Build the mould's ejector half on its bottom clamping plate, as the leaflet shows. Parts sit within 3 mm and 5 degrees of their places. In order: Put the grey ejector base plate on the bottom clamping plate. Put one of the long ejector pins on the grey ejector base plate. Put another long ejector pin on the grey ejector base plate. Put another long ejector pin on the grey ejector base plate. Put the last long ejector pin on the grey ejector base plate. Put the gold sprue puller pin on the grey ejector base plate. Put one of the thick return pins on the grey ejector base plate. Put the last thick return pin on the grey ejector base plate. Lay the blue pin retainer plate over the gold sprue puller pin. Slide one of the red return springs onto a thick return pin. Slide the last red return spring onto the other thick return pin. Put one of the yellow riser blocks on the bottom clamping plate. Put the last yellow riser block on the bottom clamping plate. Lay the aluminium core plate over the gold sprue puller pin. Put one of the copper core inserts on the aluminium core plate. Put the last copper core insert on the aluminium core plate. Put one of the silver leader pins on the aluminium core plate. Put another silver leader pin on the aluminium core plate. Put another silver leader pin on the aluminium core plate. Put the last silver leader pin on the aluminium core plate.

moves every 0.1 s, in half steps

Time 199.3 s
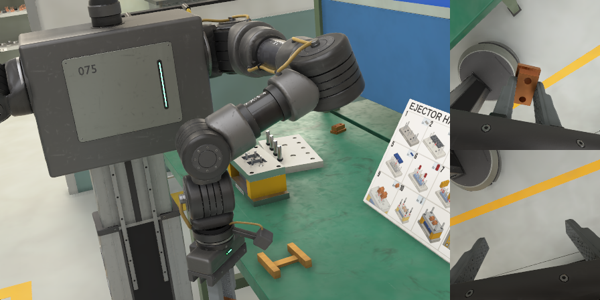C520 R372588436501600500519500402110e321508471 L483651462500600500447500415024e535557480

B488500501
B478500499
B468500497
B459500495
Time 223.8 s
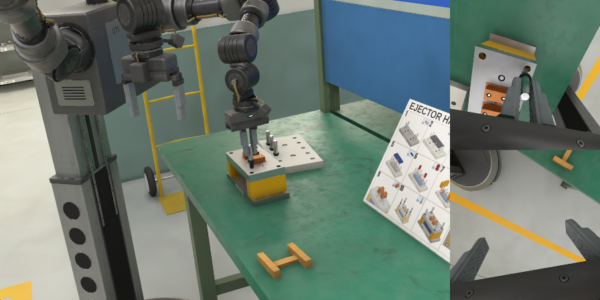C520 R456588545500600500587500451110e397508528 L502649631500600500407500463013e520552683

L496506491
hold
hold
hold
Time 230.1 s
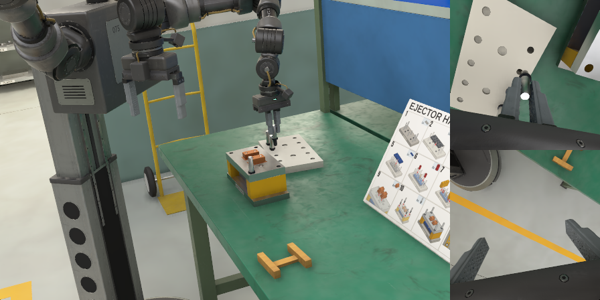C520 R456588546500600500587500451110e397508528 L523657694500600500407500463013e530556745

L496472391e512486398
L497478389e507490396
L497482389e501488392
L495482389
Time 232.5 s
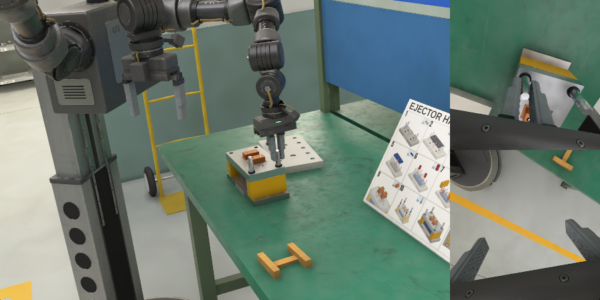C520 R456588545500600500587500451110e397508528 L521657637500600500407500463013e525559691

hold
L501502502501500502511
hold
hold
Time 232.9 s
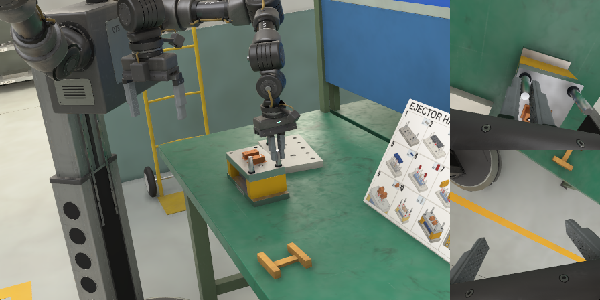C520 R456588545500600500587500451110e397508528 L521657637500600500407500463021e525559691

hold
hold
hold
L500484500
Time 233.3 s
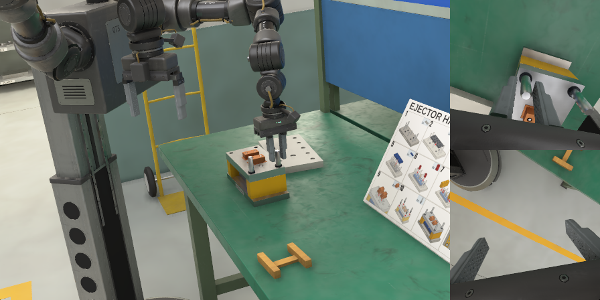C520 R456588545500600500587500451110e397508528 L521657637500600500407500463024e525559691

L500460500
L500428500
L499404503e499426513
L498410527
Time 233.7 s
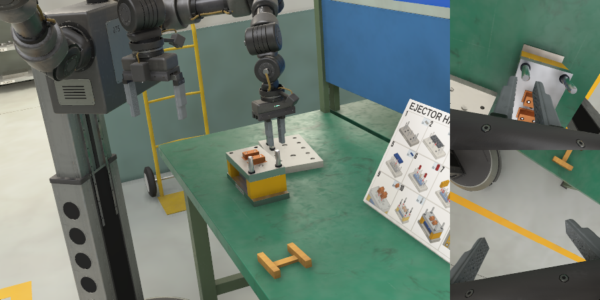C520 R456588545500600500587500451110e397508528 L521642637500600500407500463024e525550693

L499438561
L501478591
L502514603500500500500
L501536608
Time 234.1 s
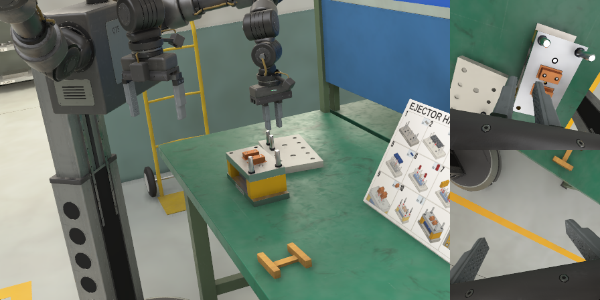C520 R456588545500600500587500451110e397508528 L521639655500600499407500463024e529545707

L501544606
L500542604
L499540602
L499542607502500499503e503524596
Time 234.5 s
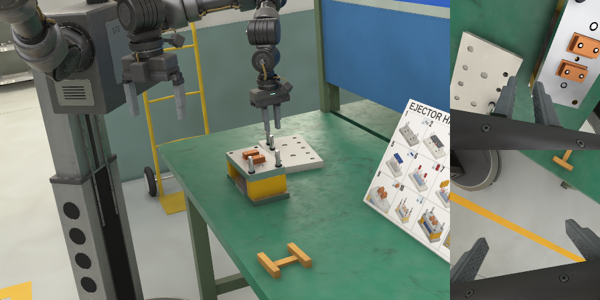C520 R456588545500600500587500451110e397508528 L521648675500600500407500463024e531550726

L501542608e497524592
L499542608e492524596
L501540606e487524599
L501542606e481524601
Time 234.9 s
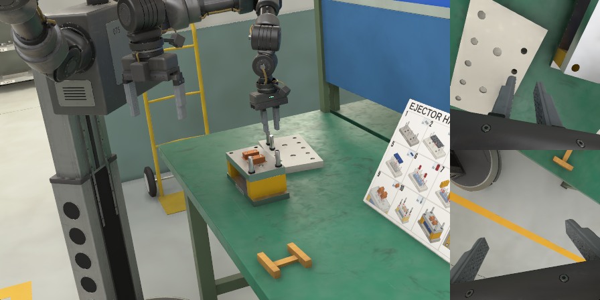C520 R456588545500600500587500451110e397508528 L521656696501600500407501463027e530555745

L500540604
L500536593
L499530572
L499518546
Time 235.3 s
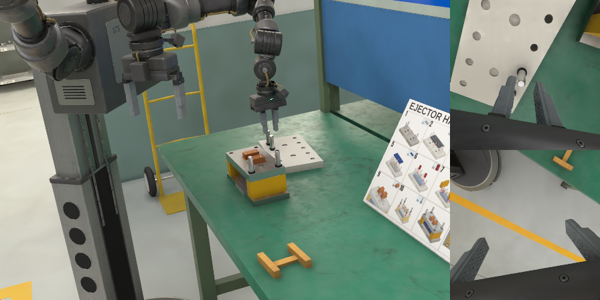C520 R456588545500600500587500451110e397508528 L521663713500600500407500463027e525560762

hold
L500500504500500500500
L501498497
hold
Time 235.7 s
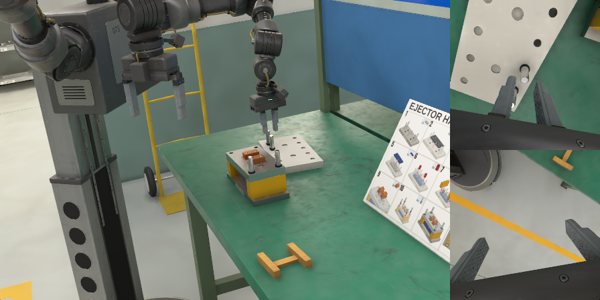C520 R456588545500600500587500451110e397508528 L521663714500600500407500463027e524560765

hold
hold
L500522500
L500542500
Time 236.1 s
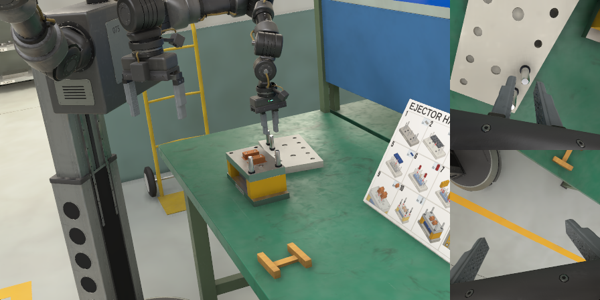C520 R456588545500600500587500451110e397508528 L522665714500600500407500463027e524561765

L500554500
L500548500
L500532500
hold
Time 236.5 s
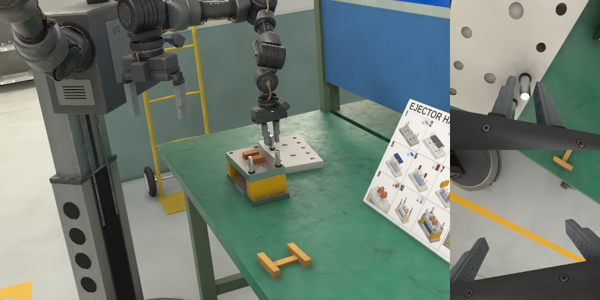C520 R456588545500600500587500451110e397508528 L522673714500600500407500463027e525567763

hold
L500498500500500500481
hold
hold
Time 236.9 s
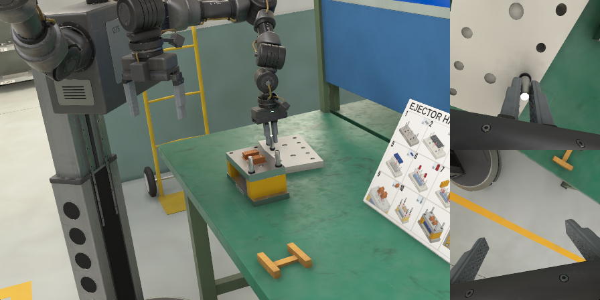C520 R456588545500600500587500451110e397508528 L522673714500600500407500463013e525568763

hold
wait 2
L498474501
L497446497
Re501500502 L489418485e504444498
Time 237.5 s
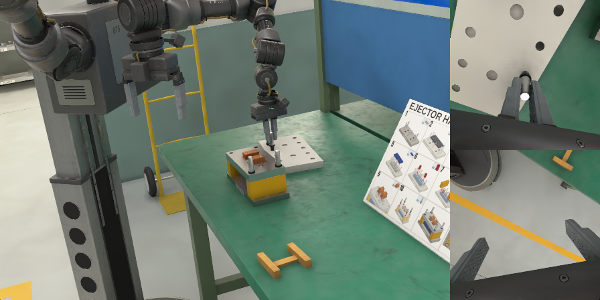C520 R456588545500600500587500451110e397508528 L522669714500600500407500463013e524565764

L474412469e509440479
L456426447e519448451
L442452429e526470418
L433472417e530484395
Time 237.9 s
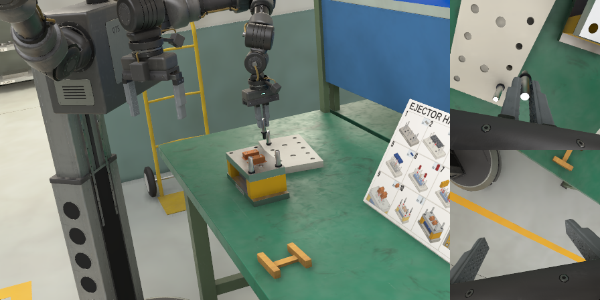C520 R455588545500600500587500451110e397508528 L514655705501600500407501463013e528555756

L432478414e526490379
L429480412e520488371
L427480413e512486367
L427482413e502488365
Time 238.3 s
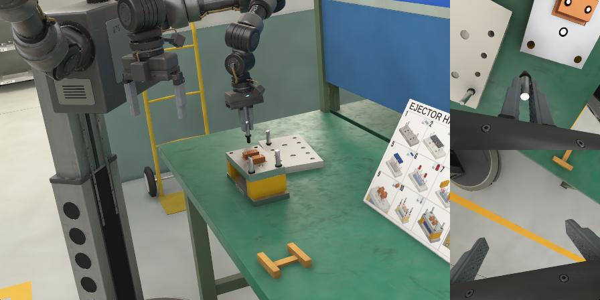C520 R456587545500600500587500451110e397507528 L501650688501600500407501463013e532553731

L431486418e491494369
L442492429e491496394
L457500449e489502422
L475504471e492504456
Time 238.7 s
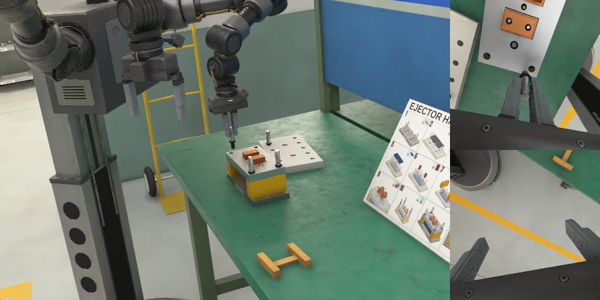C520 R456588545500600500587500451110e397507528 L489649674500600500407501463013e530552709

hold
hold
hold
hold
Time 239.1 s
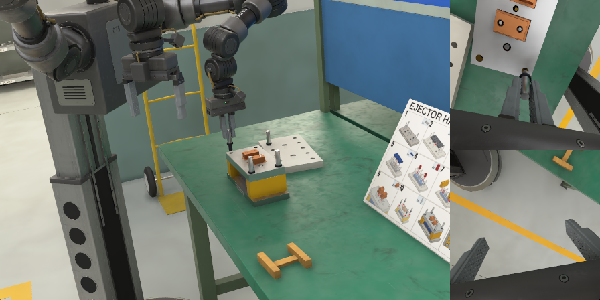C520 R456588545500600500587500451110e397508528 L488649673500600500407500463013e529552707

L500508500
L502516499
L502524499
L501526502
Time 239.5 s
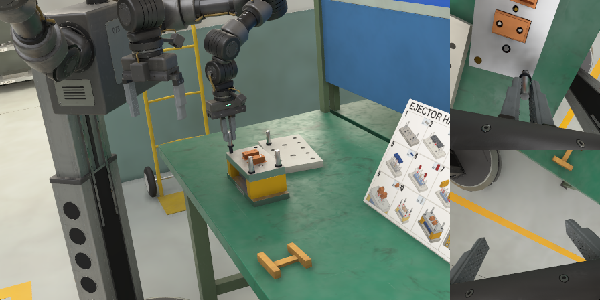C520 R456588545500600500587500451110e397508528 L488652673500600500407500463013e529555707

L501528502
L500526500
L500516500
hold
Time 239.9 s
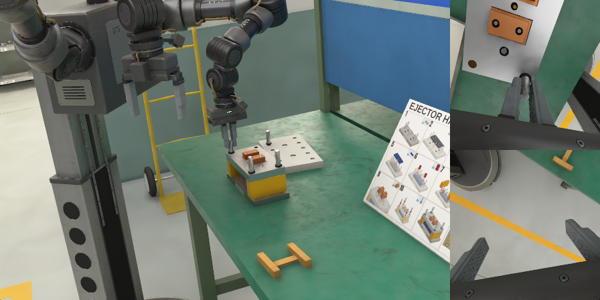C520 R456588545500600500587500451110e397508528 L488657673500600500407500463013e530560706

hold
hold
L500502500500500500511
hold
hold
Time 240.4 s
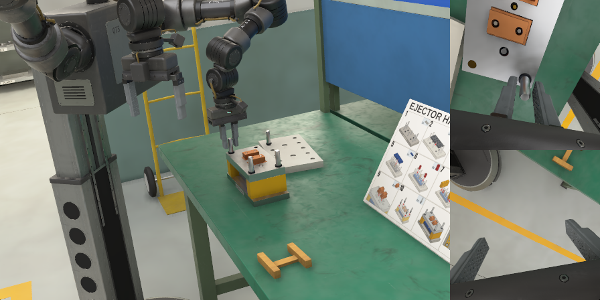C520 R456588545500600500587500451110e397508528 L488657673500600500407500463024e530560706

hold
L498496501
L498474501
L500446500
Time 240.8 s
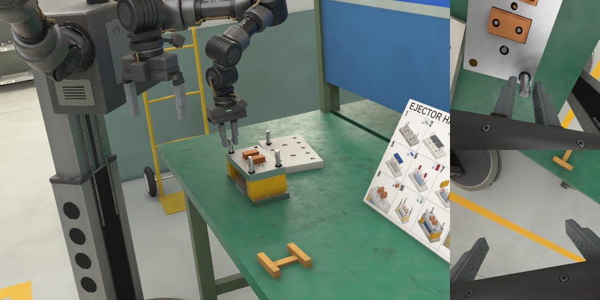C520 R456588545500600500587500451110e397508528 L488654673500600500407500463024e529559706

L503416501
L503402507e493402520
L517420532e498418553
L533454560e504452589
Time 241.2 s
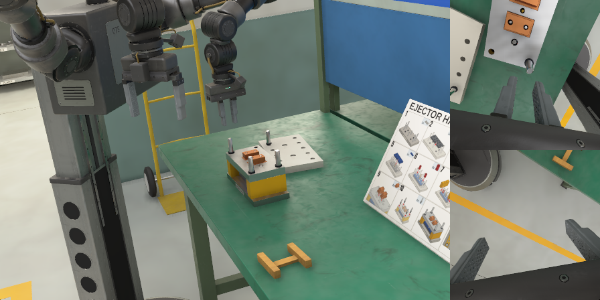C520 R455588545500600500587500451110e397508528 L490638676501600500407501463024e529542711

L546498580
L552530589501500502503
L551548591
L551552587500500500500
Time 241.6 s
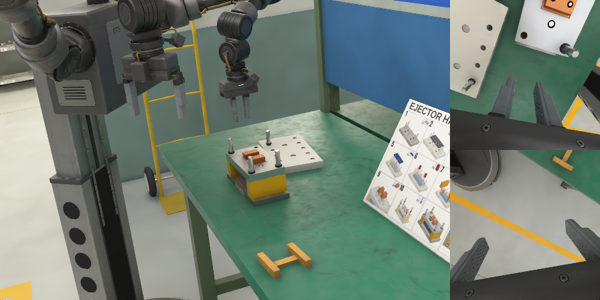C520 R456588545500600500587500451110e397508528 L500643693499600500407500463027e531546734

L549550586
L549550588e477540622
L549550588e469532614
L551550587
